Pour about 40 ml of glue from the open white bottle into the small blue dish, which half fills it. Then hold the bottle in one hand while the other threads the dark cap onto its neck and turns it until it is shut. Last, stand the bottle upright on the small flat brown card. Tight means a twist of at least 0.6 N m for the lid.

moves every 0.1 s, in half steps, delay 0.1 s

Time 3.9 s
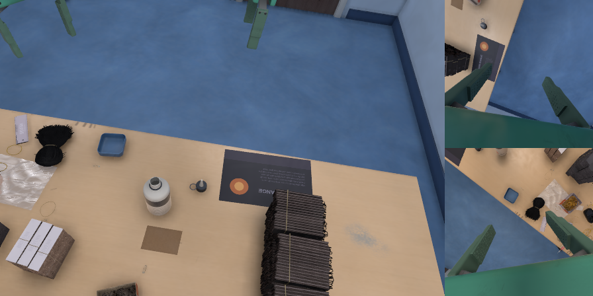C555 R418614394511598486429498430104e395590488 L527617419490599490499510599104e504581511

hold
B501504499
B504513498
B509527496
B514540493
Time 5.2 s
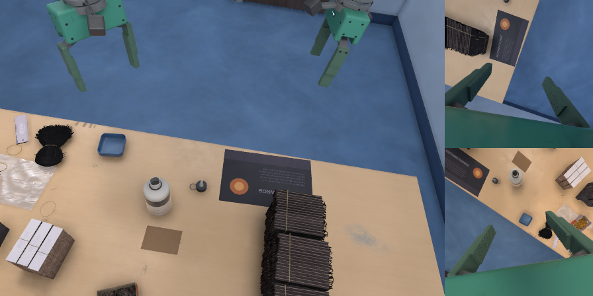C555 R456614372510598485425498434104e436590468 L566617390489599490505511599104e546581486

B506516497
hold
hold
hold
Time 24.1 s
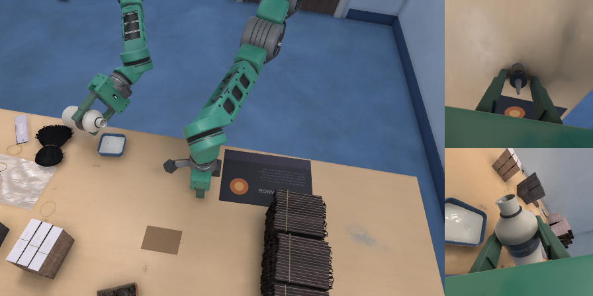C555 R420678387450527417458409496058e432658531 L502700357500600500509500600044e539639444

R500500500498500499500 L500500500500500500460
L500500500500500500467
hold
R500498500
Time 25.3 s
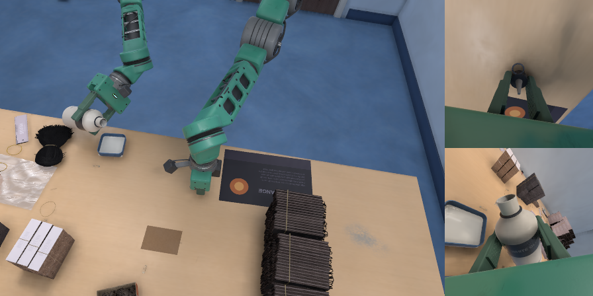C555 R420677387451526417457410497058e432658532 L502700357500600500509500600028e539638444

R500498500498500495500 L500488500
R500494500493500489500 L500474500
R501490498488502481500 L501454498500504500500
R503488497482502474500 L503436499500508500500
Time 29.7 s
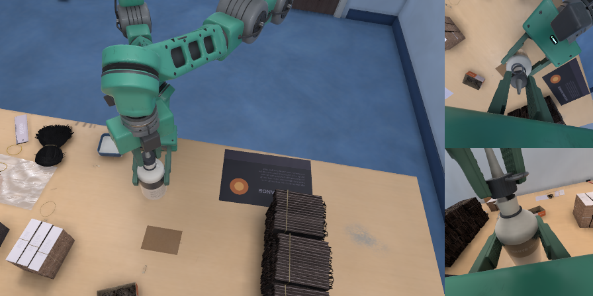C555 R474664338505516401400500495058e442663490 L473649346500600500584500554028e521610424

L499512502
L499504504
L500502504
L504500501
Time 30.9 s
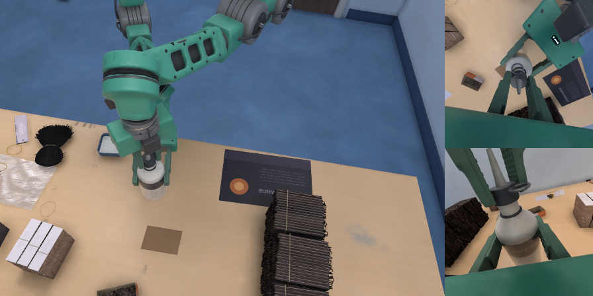C555 R474664338505516401400500495058e442663490 L473651346500600500584500554028e521610424

L499502502
L502504501
L502506501
L503506499
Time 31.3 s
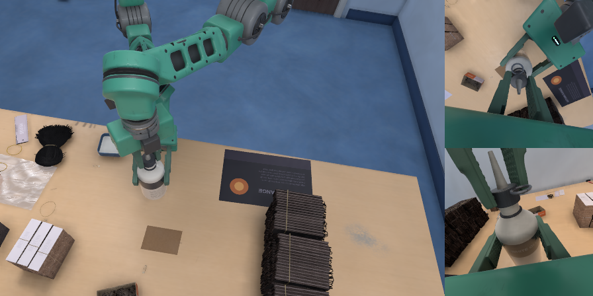C555 R474664338505516401400500495058e442663490 L473652346500600500584500554028e521611425

hold
L500502500
hold
hold
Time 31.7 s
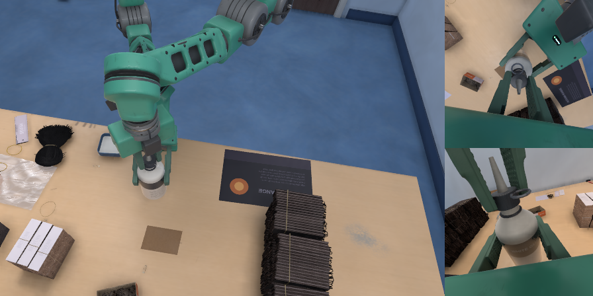C555 R474664338505516401400500495058e442663490 L473653346500600500584500554028e521612425

hold
hold
L500504500
L500508500
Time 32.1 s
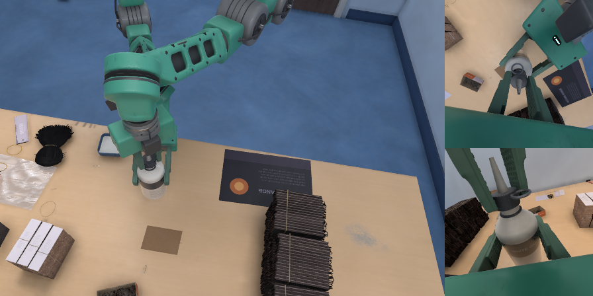C555 R474664338505516401400500495058e442663490 L473653346500600500584500554028e521612425

L500508500
L501508498500504500500
L501506498500524500500
L503504499500548500500
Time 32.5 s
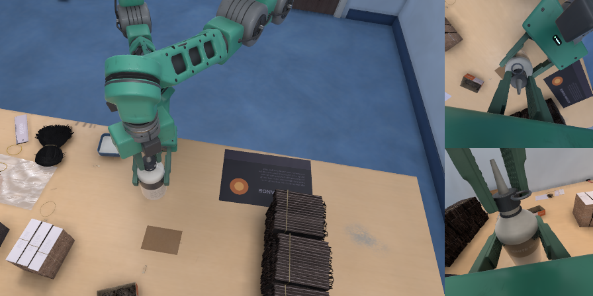C555 R474665338505516401400500495058e442663490 L473654346500600500585500552028e521612425

Re500498500 L502504501498576499500e498524499
L502506501498596499500
L500506500500608500500
L500506500500610500500
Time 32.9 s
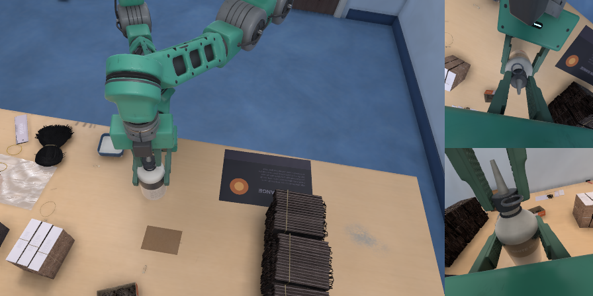C555 R474664338505516401400500495058e442663490 L473654346500600500600500499028e521615424

L500506500500612500500
L500506500500610500500
Re500498500 L500506500500610500500e497526497
L500506500500610500500
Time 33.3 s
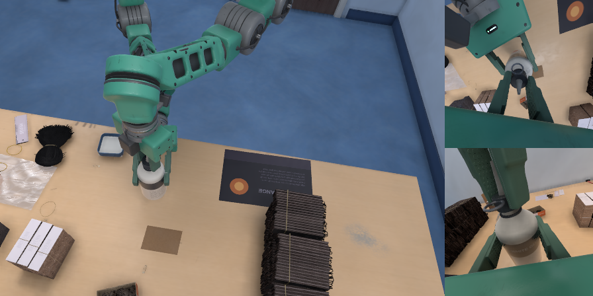C555 R474664338505516401400500495058e442663490 L473654346500600500571500430028e520617423

L500506500500610500500
L499506502500610500500
L501506503500610500500
L500506500500610500500e502508501
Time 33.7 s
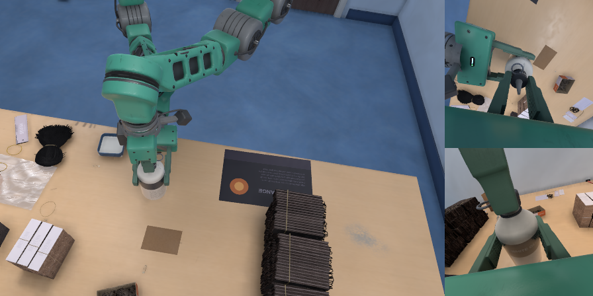C555 R474664338505516401400500495058e442662490 L473654346500600500502500400028e520621422

L500506500502610501500
L500504500502610501500e502500501
Re500508500 L500506500500610500500e502500501
L501506503500610500500
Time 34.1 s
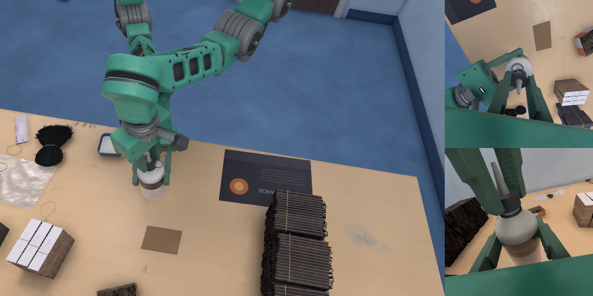C555 R474664338505516401400500495058e442662490 L473654346500600500432500427028e520622422

L501506503502610501500
L500502500502612501500e499500502
L500504500500610500500
L500504500500612500500
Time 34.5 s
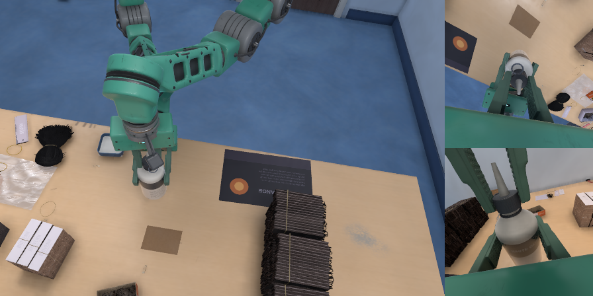C555 R474664338505516401400500495058e442662490 L473654346500600500400500495028e520622422

Re500502500 L501506503502612501500e502500501
L500504500503610499500
L500502500501594498500
L500504500500582500500
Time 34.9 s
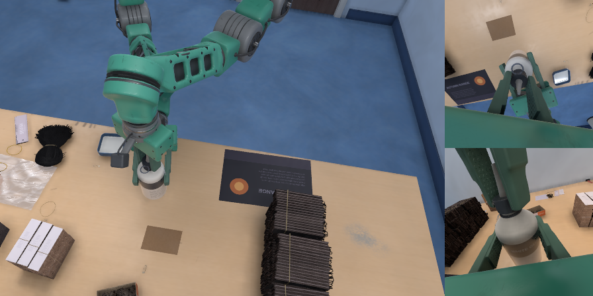C555 R474664338504517401400501496058e442662490 L473654346500600500424500565028e520622422

L502504501500568500500
L504504501501556498500
L502504501501534498500
hold
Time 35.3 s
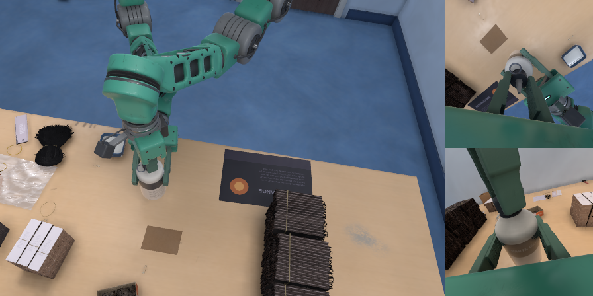C555 R473664338502516401400500498058e442662490 L473654346500600500455500589029e520624422

hold
hold
hold
hold
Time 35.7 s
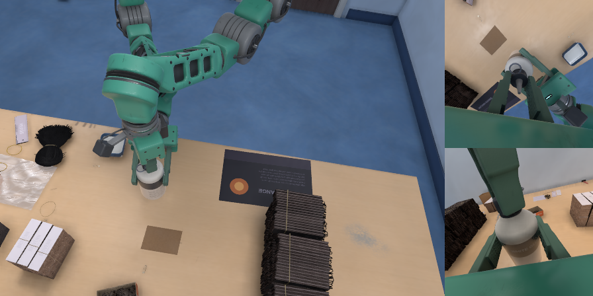C555 R473664338502516401400500498058e442662490 L473654346500600500456500590029e519624422

hold
hold
hold
hold
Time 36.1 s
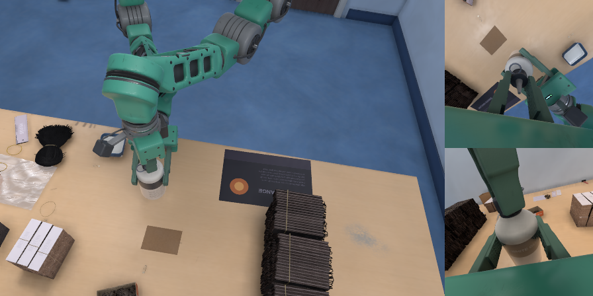C555 R473664338502516401400500498058e442662490 L473654346500600500456500590029e519624422

hold
hold
hold
hold
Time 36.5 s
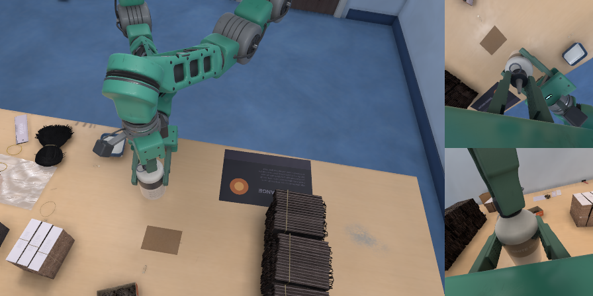C555 R473664338502516401400500498058e442662490 L473654346500600500456500590029e519624422

hold
hold
hold
hold
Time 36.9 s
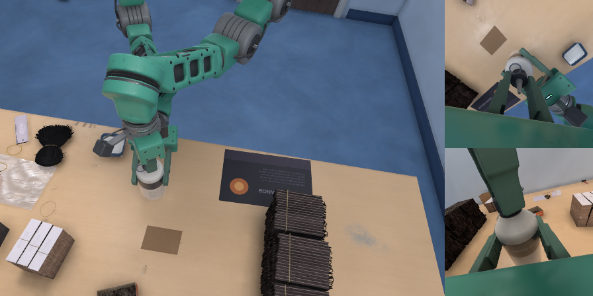C555 R473664338502516401400500498058e442662490 L473654346500600500456500590029e519624422

L502504501501508498523
hold
hold
hold
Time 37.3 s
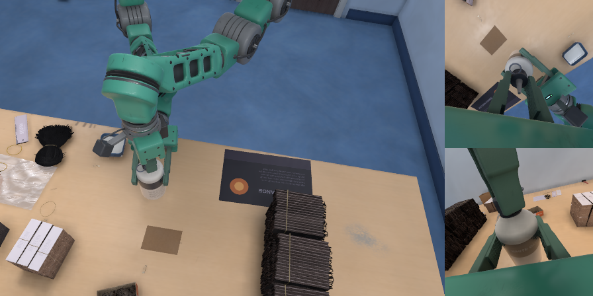C555 R473664338502516401400501498058e442662490 L473654346500600500457500590029e519623422

hold
hold
hold
hold
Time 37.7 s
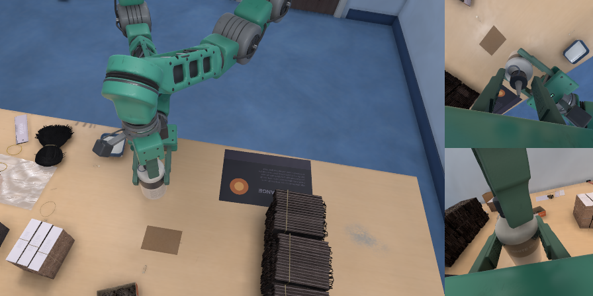C555 R474664338505516401400500495058e442662490 L473654346500600500459500591052e519624422

hold
hold
hold
L500494500
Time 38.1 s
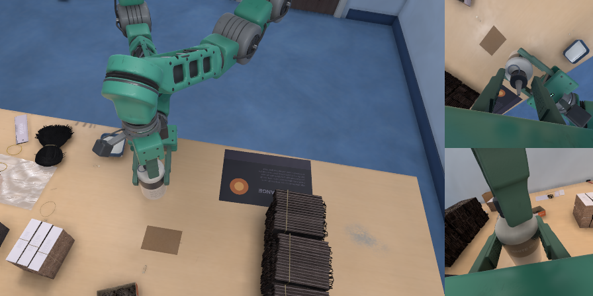C555 R474664338505516401400500495058e442662490 L473654346500600500460500591052e519624422

L500482500
L501462498499500502500
R499500497e500502500 L503444499e504458501
R501504485500502500500e505504487 L515440501494496504500e513464511
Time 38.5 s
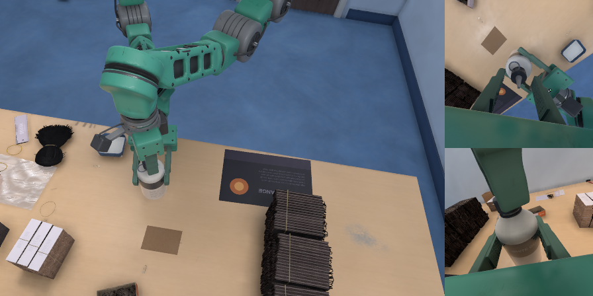C555 R474664338505516401400500495058e442662490 L473649346500600500460500591052e519622422

R505512470500506500500 L526448505489492507500e525486524
R512524445500510500500e509496476 L544468508481486512500e537526539
R518534423500514500500 L556480510475482516500
R518540411500516500500 L564490511472480517500
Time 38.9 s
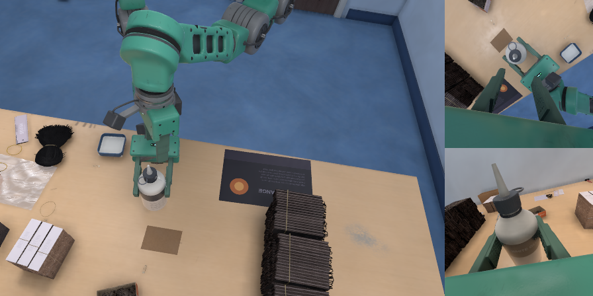C555 R475668330500516401400500500058e444662484 L480640348494599489453507588052e524619426

R518542413500516500500 L564490511472480517500
R513542432500514500500 L562492511473480515500
R509538454500510500500 L553494511477484515500
R505532476 L538494508483488511500
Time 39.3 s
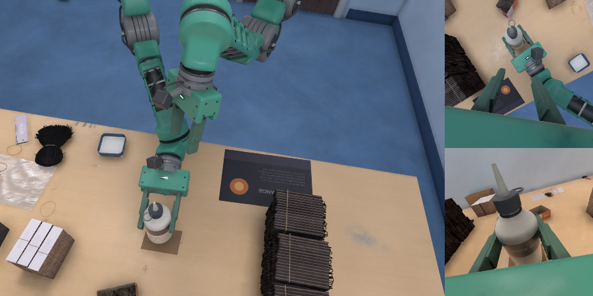C555 R478676314490515402401500510058e451656466 L493638350485593468440517578052e534634437

R502524490 L522496504490492505500
R501512498 L508498501
R500506500
hold
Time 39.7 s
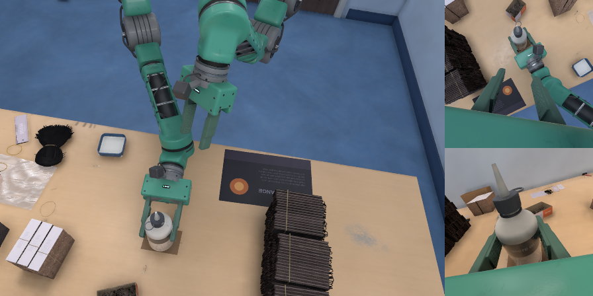C555 R478680312489515402401500511058e453653462 L497637351483591461436520574052e538640442

hold
hold
hold
hold
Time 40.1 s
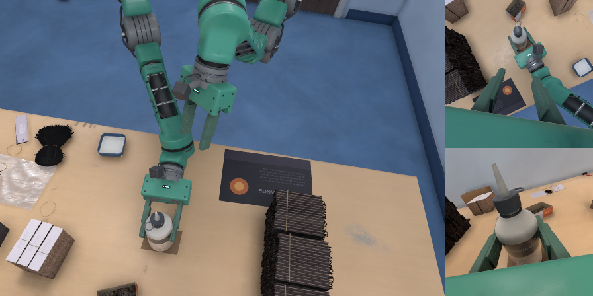C555 R478680312489515402401500511058e453653461 L497637351483591461436520574052e538640442

hold
hold
R500506500500500500537
hold
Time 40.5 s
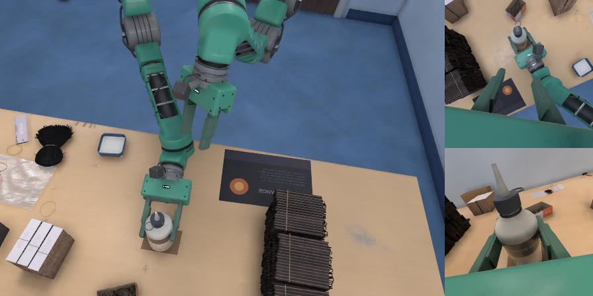C555 R478680312489516402401500511058e453653461 L497637351483591461436520574052e538640442

L501500498499500502500
hold
L502500501
hold
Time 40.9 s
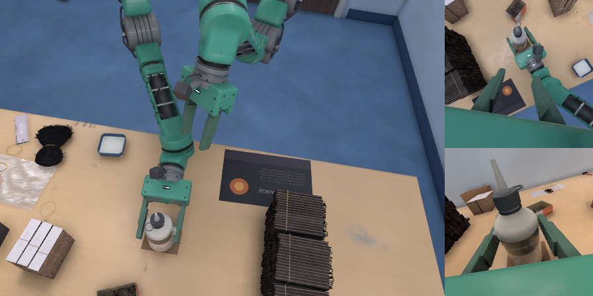C555 R479681312489516402401500511076e453653461 L497637351482590461435519574052e538640442

hold
hold
hold
hold
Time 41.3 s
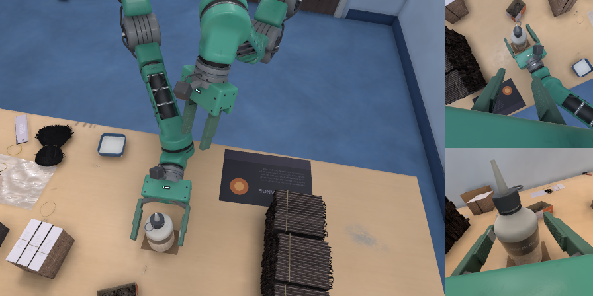C555 R479680312489515402401500511095e453653461 L497637351482590461435519574052e538640442

hold
hold
R501500503
R500498504
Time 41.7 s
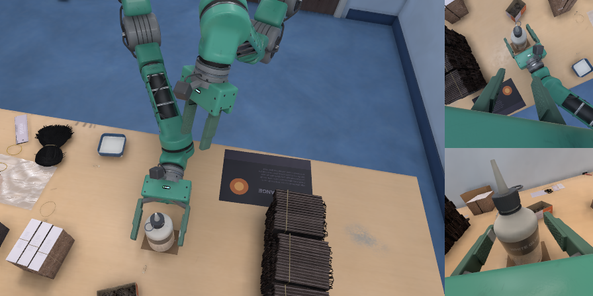C555 R478681312489515402401500511095e453653461 L497637351482590461435519574052e538640442

R503496516
R503492533
R505484555
R507474573
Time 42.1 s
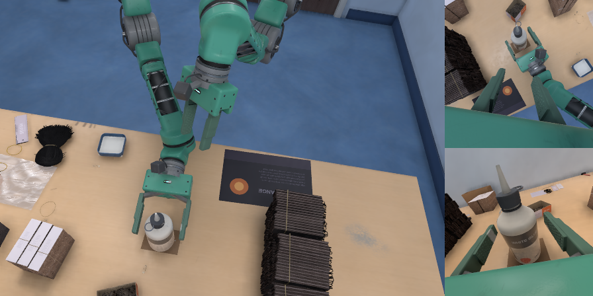C555 R479679317489516402401500511095e452655465 L497637351482590461435519574052e538640442

R511462585
R511448592
R509440584
R509440574
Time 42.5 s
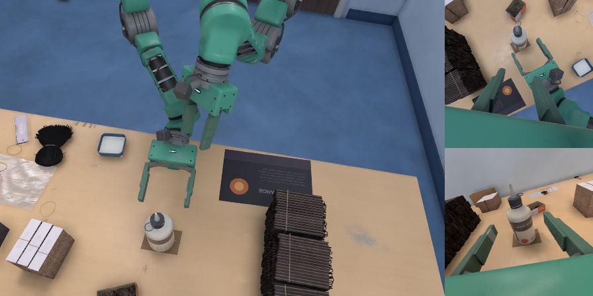C555 R481671334489516402401500511095e448661480 L497637351482591461435519574052e538640442

R506450553
R504468529
R502484511
R501494503
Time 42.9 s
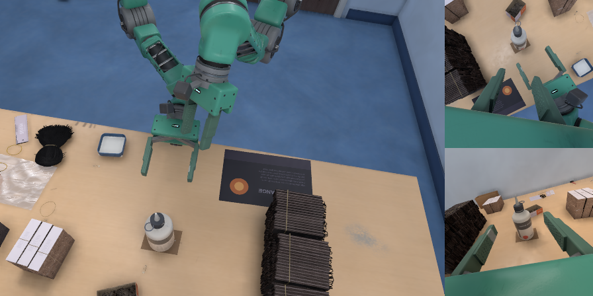C555 R482662344489516402401500511095e445663489 L497637351482590461435519574052e538640442

hold
hold
R500500500
hold
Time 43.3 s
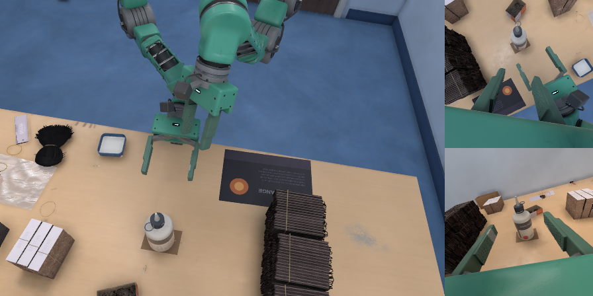C555 R482662344489516402401500511095e445663489 L497637351482590461435519574052e538640442

hold
hold
hold
hold
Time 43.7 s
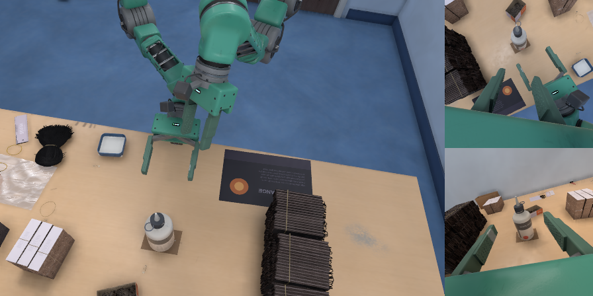C555 R482662344489516402401500511095e445663489 L497637351482590461435519574052e538640442

hold
hold
hold
hold
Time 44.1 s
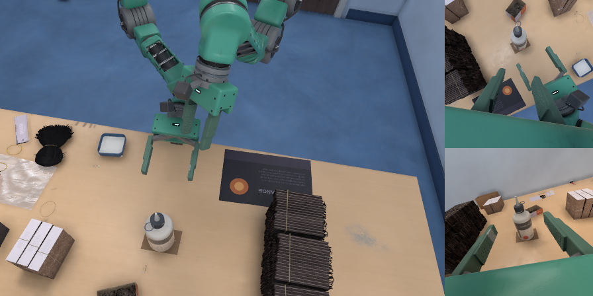C555 R482662344489516402401500511095e445663489 L497637351482590461435519574052e538640442

hold
hold
hold
hold
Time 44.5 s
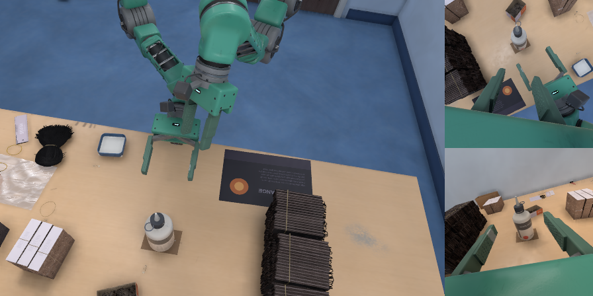C555 R482662344489516402401500511095e445663489 L497637351482590461435519574052e538640442

hold
hold
hold
hold
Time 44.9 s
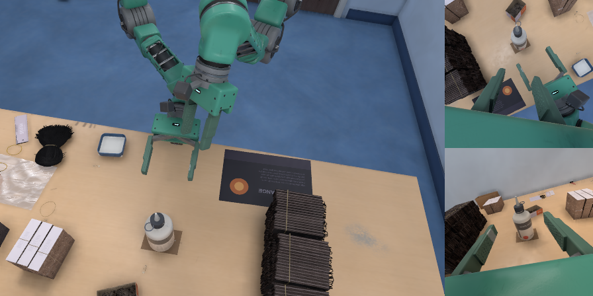C555 R482662344489516402401500511095e445663489 L497637351482590461435519574052e538640442

done
